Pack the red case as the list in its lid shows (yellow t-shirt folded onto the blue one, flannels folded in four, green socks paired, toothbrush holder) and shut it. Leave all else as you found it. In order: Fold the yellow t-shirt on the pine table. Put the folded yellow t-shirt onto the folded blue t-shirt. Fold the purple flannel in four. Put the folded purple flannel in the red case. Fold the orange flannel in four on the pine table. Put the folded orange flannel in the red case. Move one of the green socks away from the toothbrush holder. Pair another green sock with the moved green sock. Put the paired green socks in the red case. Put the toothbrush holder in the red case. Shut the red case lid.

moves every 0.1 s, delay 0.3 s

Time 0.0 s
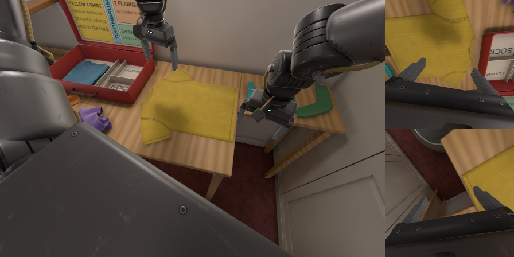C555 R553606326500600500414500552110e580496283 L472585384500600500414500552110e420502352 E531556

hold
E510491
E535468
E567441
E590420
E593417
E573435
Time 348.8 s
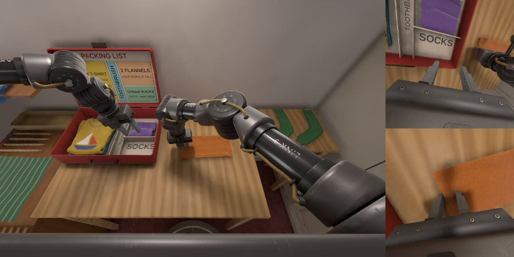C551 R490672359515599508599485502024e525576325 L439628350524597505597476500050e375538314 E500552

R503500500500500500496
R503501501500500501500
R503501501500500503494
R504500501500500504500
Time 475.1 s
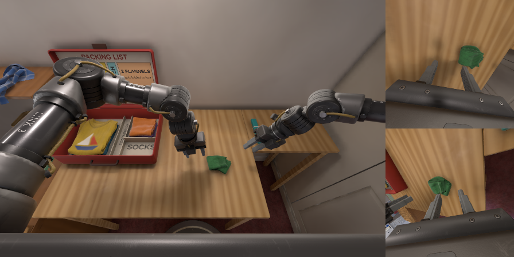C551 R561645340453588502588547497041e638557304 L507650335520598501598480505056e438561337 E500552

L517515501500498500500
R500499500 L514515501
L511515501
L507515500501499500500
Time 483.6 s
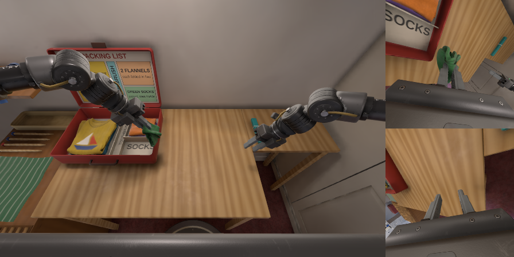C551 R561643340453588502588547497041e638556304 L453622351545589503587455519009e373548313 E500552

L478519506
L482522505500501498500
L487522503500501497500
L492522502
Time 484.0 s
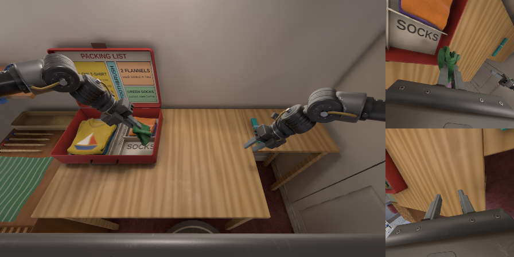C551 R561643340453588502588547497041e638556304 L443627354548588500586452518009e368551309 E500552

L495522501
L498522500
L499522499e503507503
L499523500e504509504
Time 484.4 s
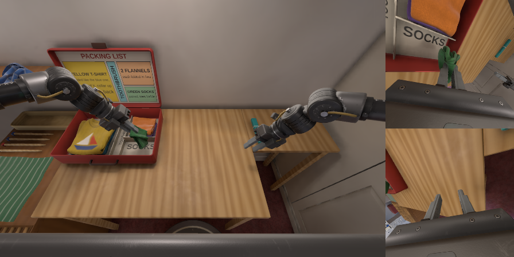C551 R561643340453588502588547497041e638556304 L439637355551586500585450517009e368557308 E500552

L499523500
L499517500
L500506500
hold
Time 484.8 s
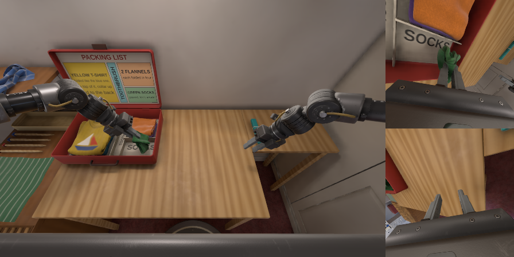C551 R561645340453588502588547497041e638557304 L438648355550586499585450517009e369562309 E500552

hold
hold
hold
L499504500
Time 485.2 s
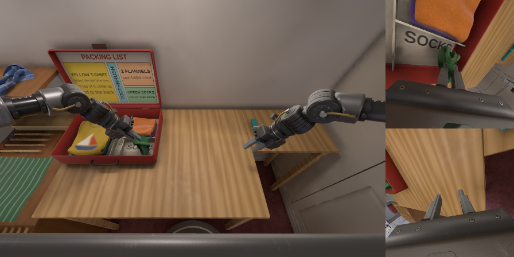C551 R561644340453588502588547497041e638557304 L438649355550586500585450517009e369563309 E500552

L497508499499500500500
L496510499
L496510499
L496510499
L495510499
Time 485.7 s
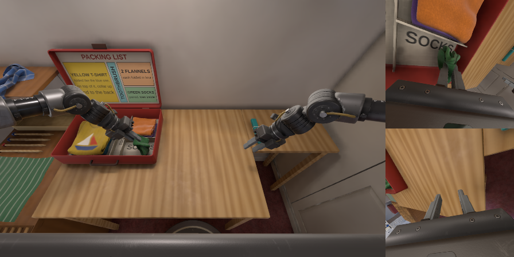C551 R561644340453588502588547497041e638557304 L437652355550586499585451518009e369564309 E500552

L494510500
L494510500500500500500
L493510500
L493510499
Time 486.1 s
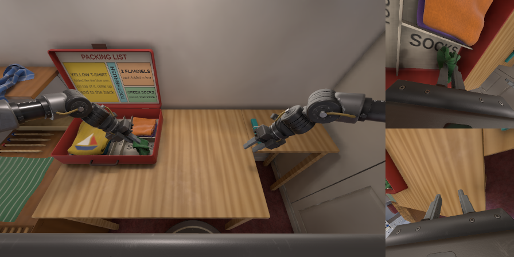C551 R561644340453588502588547497041e638557304 L435656354550586499585451518009e369566309 E500552

L492510500
L492509500
L492508500
L492507500
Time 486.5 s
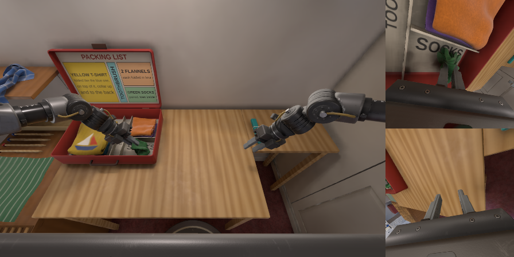C551 R561644340453588502588547497041e638557304 L432660354550587499585451518009e369568308 E500552

L493507500
L493507500
L493506500
L493505500
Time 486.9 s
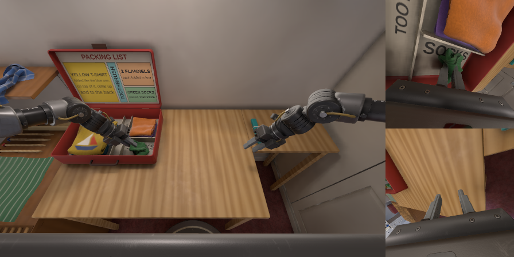C551 R561644340453588502588547497041e638557304 L429664354550587499585451518009e369570308 E500552

hold
hold
hold
hold
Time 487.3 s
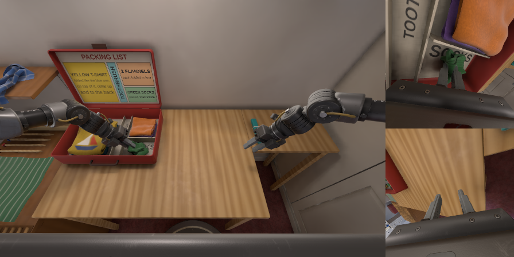C551 R561644340453588502588547497041e638557304 L426666354550587499585451518009e369571307 E500552

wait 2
L498499500500500500510
L497499500500500500524
L497499500
hold
L499499500
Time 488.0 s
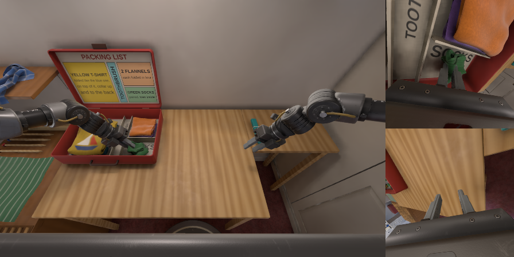C551 R561644340453588502588547497041e638557304 L426666354550587499585451518023e369571307 E500552

hold
hold
L500499500
L498497500
L495493500
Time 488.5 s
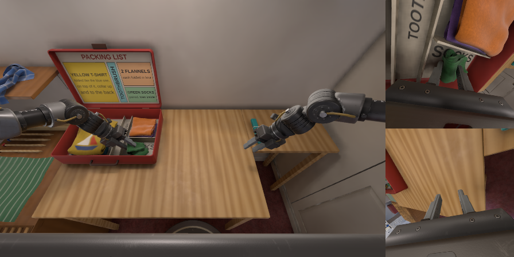C551 R561644340453588502588547497041e638557304 L425665354550587499585451518033e369570307 E500552

L491488500
L488483500
L486481500
L486480500
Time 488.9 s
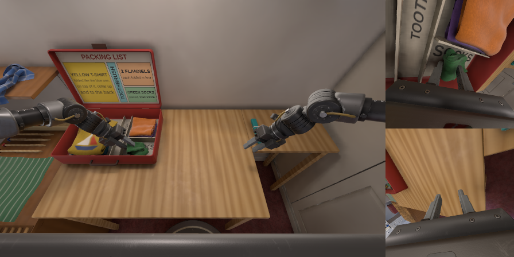C551 R561644340453588502588547497041e638557304 L423663354550587499585451518033e367569306 E500552

L488479500
L489478500
L489477500
L490477500
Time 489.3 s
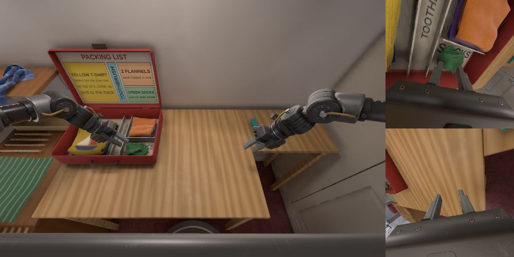C551 R561644340453588502588547497041e638557304 L418654355550587499585451518033e364564303 E500552

L494484500
hold
hold
hold
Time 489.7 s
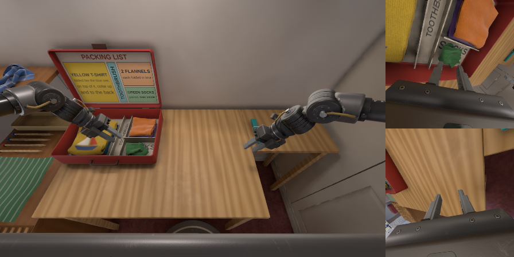C551 R561644340453588502588547497041e638557304 L414646355550587499585451518033e361559300 E500552

R507503506504501497500
R514507513508501494504
R518508516510502492500
R518508516510502491505
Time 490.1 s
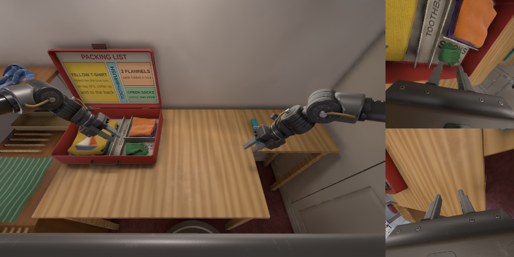C551 R562645341455589504589546497041e638557304 L414646355550587499585451518033e361559300 E500552

R518508516510502491500
R518508516510502492500
R518508516510502492500
R518508516510502491504
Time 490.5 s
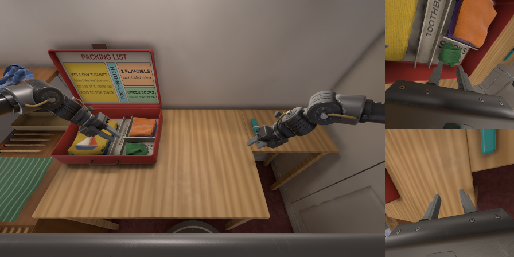C551 R569648348466592518594535501046e639557303 L414646355550587499585451518033e361559301 E500552

R517508516511502491500
R517508516511503492500e500502500
R518508516510503492500e498503501
R518508516510502491504
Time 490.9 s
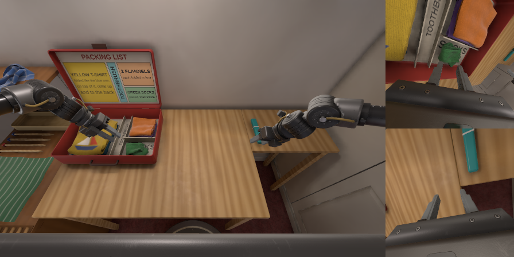C551 R577652355478592532597523503050e639559303 L414646355550587499585451518033e361559301 E500552

R518508516510502491500
R517508516510502492500
R517508516511502492500
R517508514510502492500
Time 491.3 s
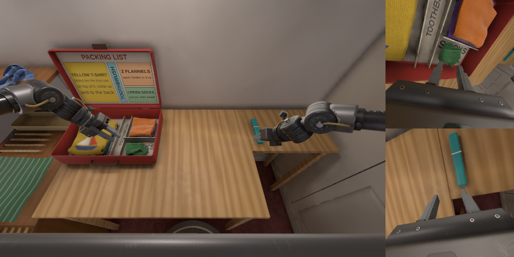C551 R584655362490588546599510502054e639561303 L414646355550587499585451518033e361559301 E500552

R511504509506501495500
R504501503503500498503
hold
hold
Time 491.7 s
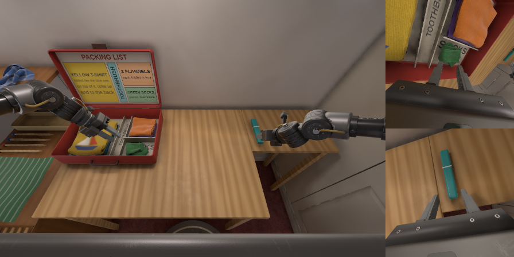C551 R590658367500583556600501500054e638565303 L414646355550587499585451518033e361559301 E500552

hold
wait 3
R499500500
hold
R499500501
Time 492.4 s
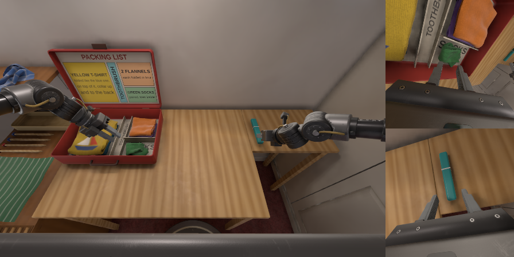C551 R591658367500582557600500500057e639565302 L414646355550587499585451518033e361559301 E500552

hold
hold
R501510505500500500497
R501520510500500500496
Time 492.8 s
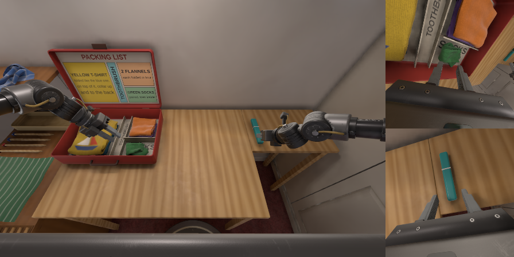C551 R590658368500582557600500500057e638565303 L414646355550587499585451518033e361559301 E500552

R501524512
R501521511
R501517509
R501514506500501500500
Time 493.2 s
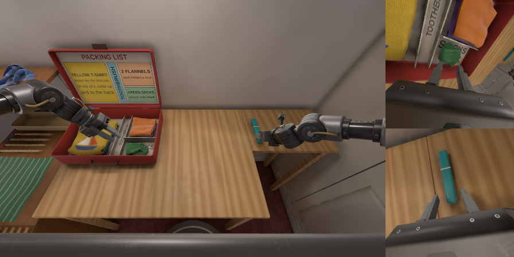C551 R590665371500582557600500500053e636569305 L414646355550587499585451518033e361559301 E500552

R500509505
R500506503500500500497
hold
hold
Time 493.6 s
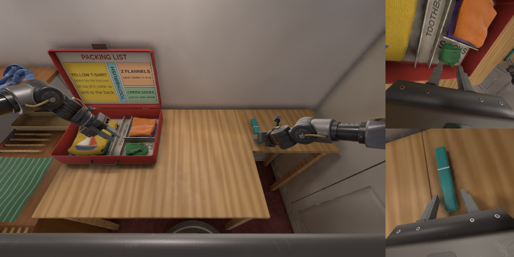C551 R591671374500582557600500499053e633573307 L414646355550587499585451518033e361559301 E500552

hold
R500499500500500500486
hold
hold
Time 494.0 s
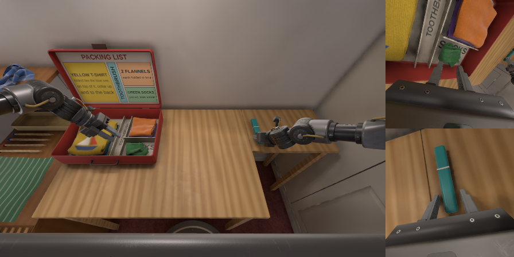C551 R591672375500582557600500500050e633573307 L414646355550587499585451518033e361559301 E500552

hold
R500500500500500500494
hold
R500500500500500500497
hold
